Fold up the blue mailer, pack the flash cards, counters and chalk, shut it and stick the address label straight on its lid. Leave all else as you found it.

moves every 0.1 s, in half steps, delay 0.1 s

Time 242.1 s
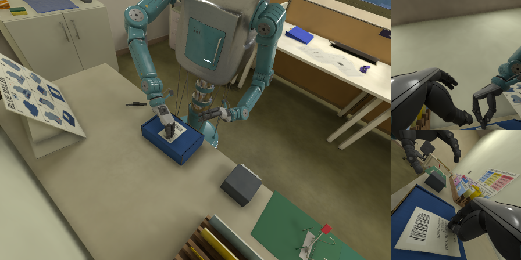C550 R495666370514595473546469417000t514548619i523548625m503547623e448592458 L529643379408530474513585551082t515501625i521404626m504405626e613635460

R517502526t498493501i501503501 L518484484m500494500
R512516518m499505503
R506522510498500500500m499503502
R502518504t499503499i499496498m500499500
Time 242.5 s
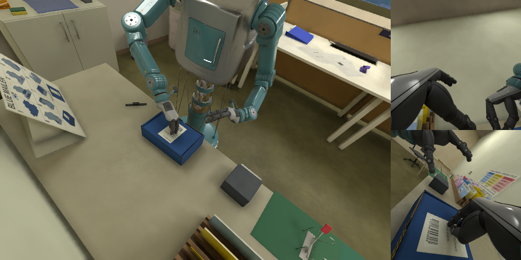C550 R499666375514595474546470416000t513543619i524551626m503550625e445599464 L534639374408530474513585551096t515512623i521399626m504394625e615635459

R500516502t501519492i497485494m500494497
Rt503531483i496477488m502489494
Rt503527485i496483491m502491495
R498508502t501513492i497493496m501493497
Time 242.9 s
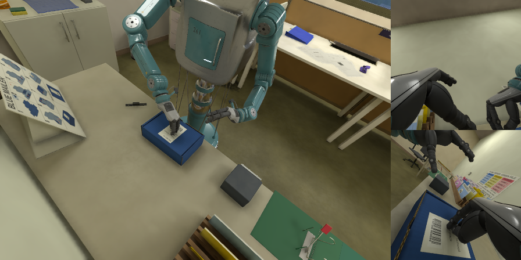C550 R500666375514595472546468417000t513551617i523542622m502549624e446601465 L534639375408529473512585551096t515512623i521399626m504394626e614635459

R498494504t500503499i502497499m501496499
R504486512t500496503i504502501m501497500
R519484526t499489505i505507502m501500500
R527494535t497485507i502509503m501501501
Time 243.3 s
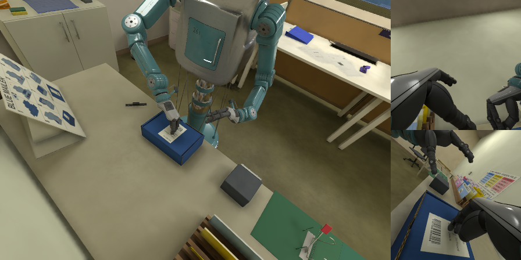C550 R500665376514595473546469417000t513554616i523542622m502549625e445601466 L534639374408529473512585551096t515512623i521399626m504394626e614635459

R525506534t497486505
R516516522t496487505
R508522510m500501500
R502520502
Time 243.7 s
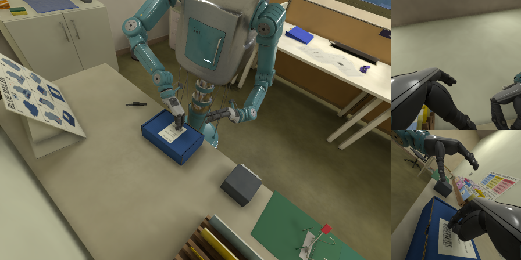C550 R504666383514595473546469417000t514551617i523547624m503549626e444607471 L534639374408529473512585551096t515512623i521399626m504394626e614635459

R500514502m500501500
Ri502504502
hold
Ri502504502
Rt495488504i502504501
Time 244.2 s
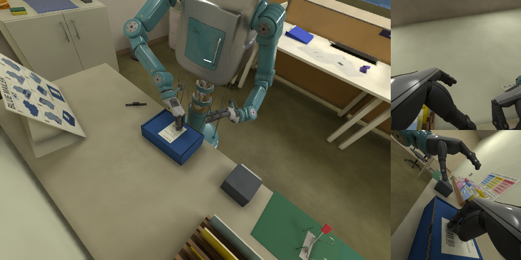C550 R505667383514595472546469417000t514551617i524548625m503549624e445608471 L534639375408530473512585551096t515512623i521399626m504394626e614635459

hold
Rt495490503
hold
hold
Ri499499500
